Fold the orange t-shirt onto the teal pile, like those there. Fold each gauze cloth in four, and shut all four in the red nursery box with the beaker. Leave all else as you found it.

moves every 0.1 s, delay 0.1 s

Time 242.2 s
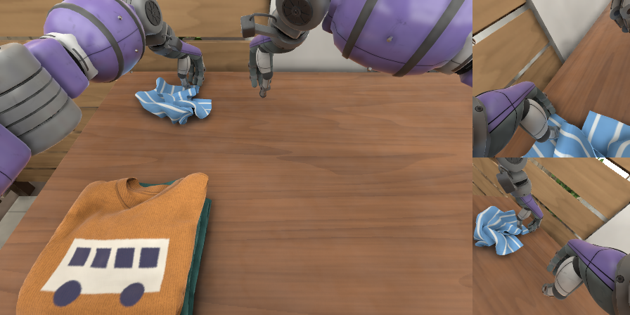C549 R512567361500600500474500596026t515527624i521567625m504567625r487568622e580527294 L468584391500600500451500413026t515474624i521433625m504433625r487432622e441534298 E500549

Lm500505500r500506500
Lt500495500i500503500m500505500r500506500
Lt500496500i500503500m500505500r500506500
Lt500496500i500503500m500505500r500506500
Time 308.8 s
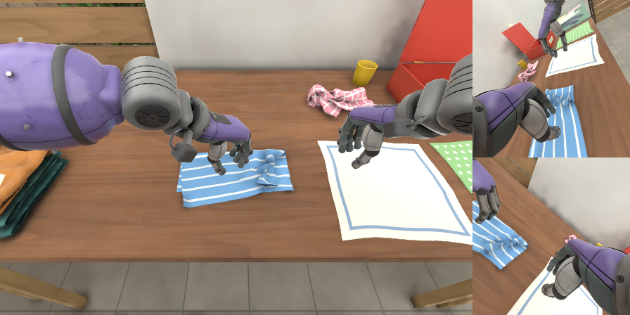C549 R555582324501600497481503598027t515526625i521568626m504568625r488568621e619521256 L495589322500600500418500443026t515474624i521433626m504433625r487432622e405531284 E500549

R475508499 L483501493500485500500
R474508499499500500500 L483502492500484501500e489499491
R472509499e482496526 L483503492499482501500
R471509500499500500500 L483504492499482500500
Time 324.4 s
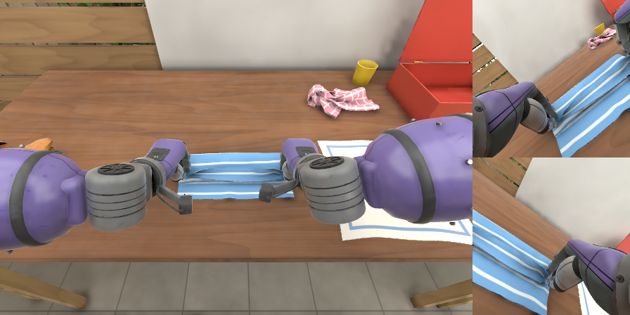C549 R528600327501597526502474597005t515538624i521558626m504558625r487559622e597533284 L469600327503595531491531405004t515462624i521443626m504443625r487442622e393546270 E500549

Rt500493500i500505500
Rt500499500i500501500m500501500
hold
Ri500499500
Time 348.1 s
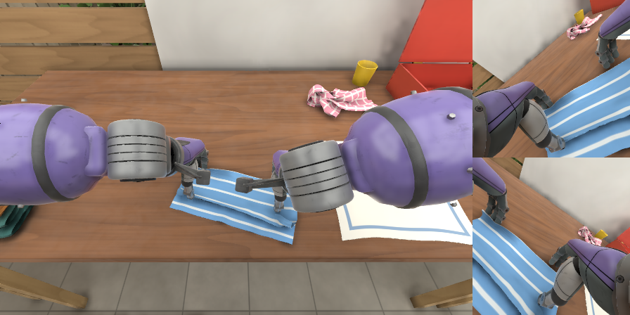C549 R522600314500600500511500599061t515510624i521584626m504589625r488590622e591529289 L477600322500600500482500402064t515492625i521415626m504411626r487411622e400541278 E500549

R502497502t500512500i500488500m500488500r500488500 L500498504500501500500t500490500i500511500m500512500r500512500
R503498502t500509500i500488500m500488500r500488500 L500498506500502500500t500491500i500512500m500512500r500512500
R503499502t500509500i500487500m500488500r500488500 L501499507t500491500i500513500m500512500r500512500
R503499503499501500500t500509500i500487500m500488500r500487500 L501499508500502500500t500490500i500514500m500513500r500512500
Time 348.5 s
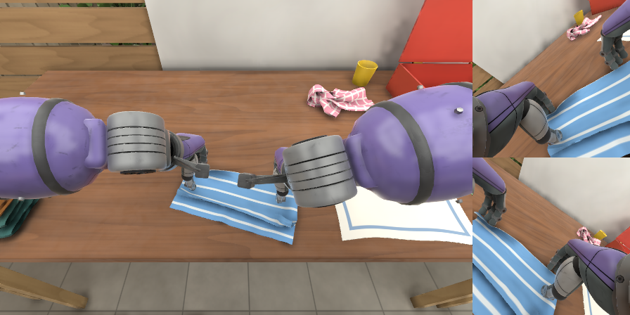C549 R523599315500600500512500599032t515524625i521570626m504574626r488575622e592528289 L477599324500600500481500402036t515479625i521429626m504427626r487426622e400540279 E500549

R503499503t500510500i500491500m500487500r500487500 L501499508t500489500i500509500m500513500r500512500
R503499502500502500500t500504500i500493500m500489500r500488500 L501499508500502500500t500489500i500507500m500506500r500508500
R503500502t500504500m500494500r500494499 L501499508t500495499m500506499r500506500
R503500502t500502499i500497499m500499499r500496499 L501500507500502500500t500497499i500502499m500501499r500504500
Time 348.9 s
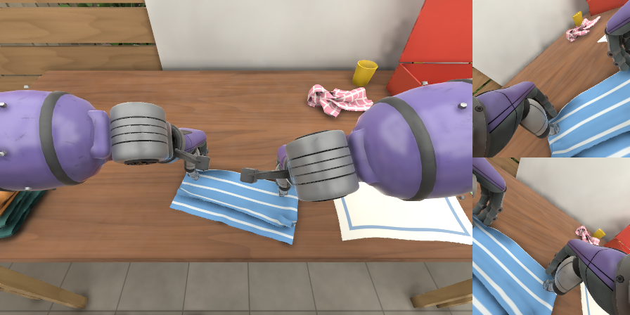C549 R524598316500600500514500599010t515533625i521559626m504559626r488560622e593527288 L478598327500600500478499402012t515467625i521441626m504439626r487439622e400540279 E500549

R502500502500501500500t500508498i500495498m500499499r500499500 L501500506t500495498i500505498m500504499r500509500
R502500502t500501500i500499500 L501500505t500499500i500500499m500502500r500501500
R501501501500501500500t500504499i500498500m500497500 L500500505501501500500t500499500i500501500m500500501r500503499
R502501501500502500500t501506498i499497499m500497499 L500501505t501496499i500503500m500501500r500502499
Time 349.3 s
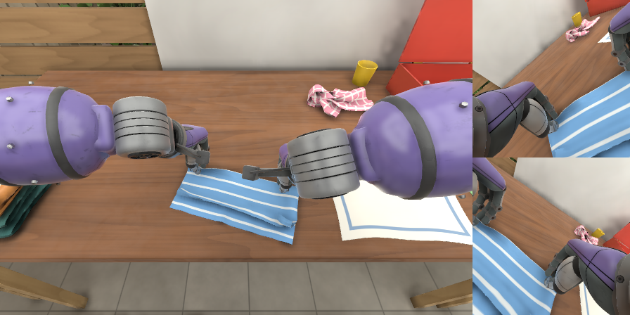C549 R525598317500600500515500599003t515538624i521555625m504558625r488558622e593527288 L478598330500600500477500403005t515464624i521444625m504443625r487445622e401540280 E500549

R501501501t500499500i500502500m500500501 L500502504t501490496i499507498m500502498r500504500
R501502501500501500500 L501502504t500500501i500498501m500501500r500497500
R501502501500501500500t499495502m500502501 L501502504500501500500i500496501
L501501503m500499501e502497502
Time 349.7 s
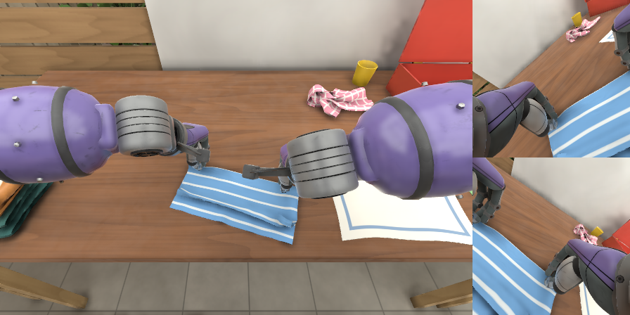C549 R525599317500600500517500599002t515539623i521556625m504557625r488558622e593528288 L478599331500600500476500403000t516459622i521447624m504444624r487447622e402540281 E500549

R501501500500501500500
L500500501
hold
hold
hold
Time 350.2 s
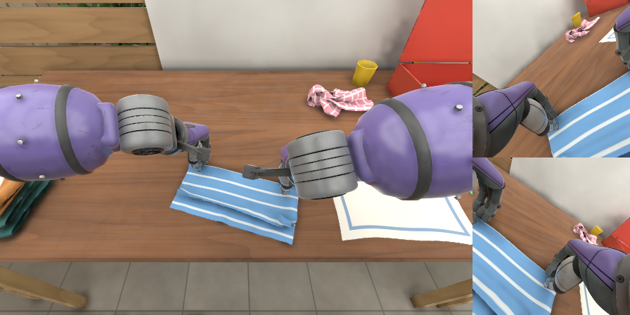C549 R525599317500600500518500598006t515536625i521557625m504558625r488558622e593528288 L478599332500600500475500403005t515464625i521443625m504443625r487442621e402539281 E500549

R500500501
R500500502 L500500502 B498500500
R499500504 L500500504 B496500500
R499499506 L500500506 B494500500
R499499508 L499500507 B492500500
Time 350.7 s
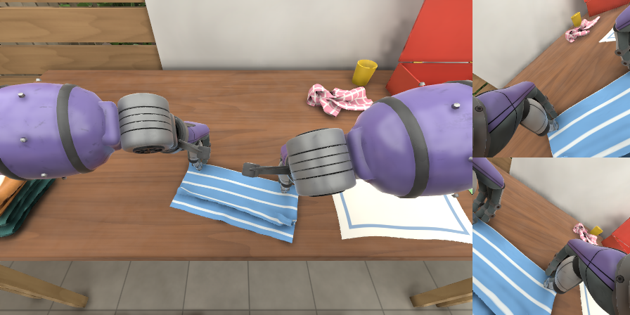C549 R525599319500600500518500598006t515536625i521557625m504558625r488558622e593528288 L478599333500600500475500403005t515464625i521443625m504443625r487442621e402539281 E500549

R499500510 L499500510 B490499500
R499500511 L500499511 B489499500
R500500512 L500499513 B488499500
R500500514 L499500514 B486499500
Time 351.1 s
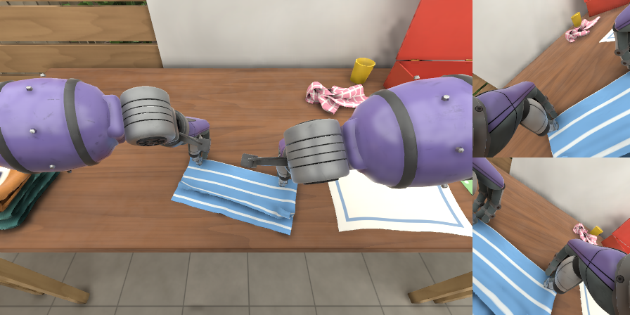C549 R525599323500600500518500598006t515536625i521557625m504558625r488558622e592528289 L478599338500600500475500403005t515464625i521443625m504443625r487442621e403539283 E500549

R499500515e495496503 L499500515 B485499501
R499500516 L499500516 B484499501
R499500517 L499500517 B483499500
R499500517 L499500517e506496505 B483499500
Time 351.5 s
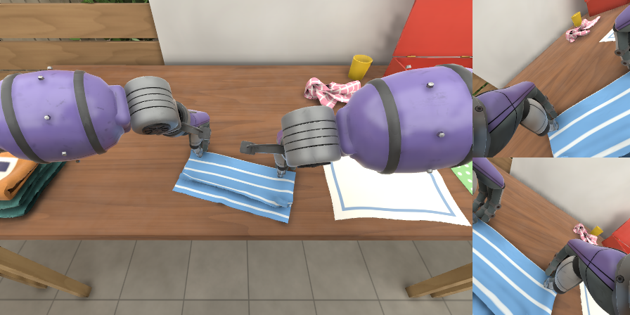C549 R525599329500600500518500598006t515536625i521557625m504558625r488558622e591527290 L477599344500600500475500403005t515464625i521443625m504443625r487442621e405539285 E500549

R499500516 L500499516 B483499500
R499500516 L499500517 B484499500
R499500516 L499500516 B484499500
R499500516 L499500516 B485499500
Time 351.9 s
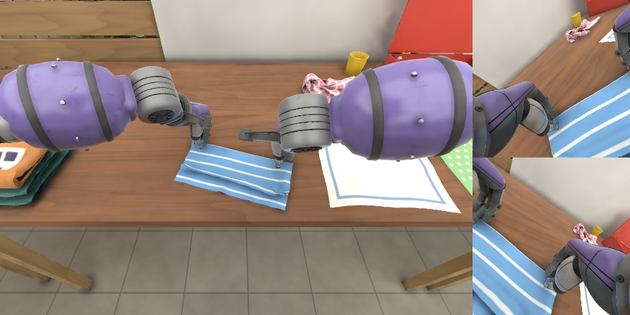C549 R524599336500600500518500598006t515536625i521557625m504558625r488558622e589527291 L477599351500600500475500403005t515464625i521443625m504443625r487442621e408538287 E500549

R499500514 L499500514 B485499500
R499500513 L500500513 B486499500
R500500512 L499500512 B488500501
R500500511 L499500511 B490500501
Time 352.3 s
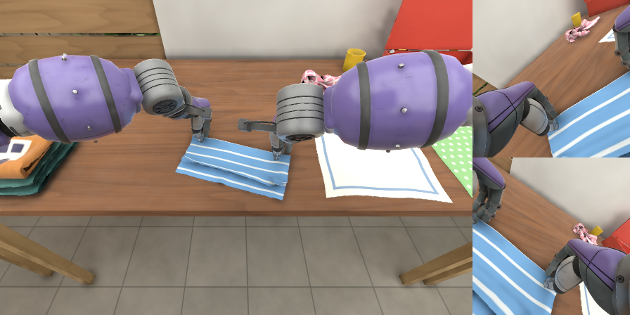C549 R524599341500600500518500598006t515536625i521557625m504558625r488558622e587527292 L477599356500600500475500403005t515464625i521443625m504443625r487442621e411539288 E500549

R499500509 L499500509 B492500500
R499500507 L500501507 B493499500
R500500505 L500500505 B495499500
L500500503 B497500500
